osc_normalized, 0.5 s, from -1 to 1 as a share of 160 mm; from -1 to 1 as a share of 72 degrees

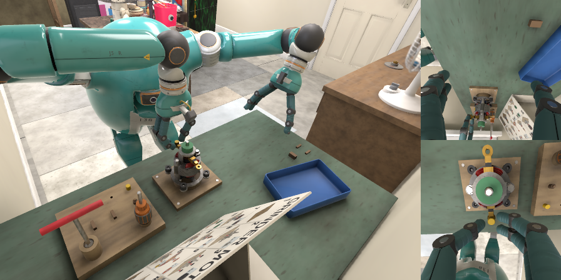R 421 -60 120, 0 1 -100, 11 -99 -1, 17, tips 0 -18 145, 12 17 147, -12 16 146. L 469 222 132, 6 -42 -90, 99 11 1, 126, tips 0 75 145, 12 -74 147, -12 -74 147. Base. Camera 854 -263 526, -62 45 -65, 54 84 7

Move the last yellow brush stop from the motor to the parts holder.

[0.000, 0.000, 0.000, 0.000, 0.000, 0.000, 0.99, 0.000, 0.063, 0.000, 0.000, -0.063, 0.000, 0.000, -0.043, 0.001, 0.000, 0.000, 0.000, 0.000, 0.000, 0.000, -1.00, 0.000, 0.000, 0.000, 0.000, 0.000, 0.000, 0.000, 0.000, 0.000, 0.000, 0.000, 0.000]
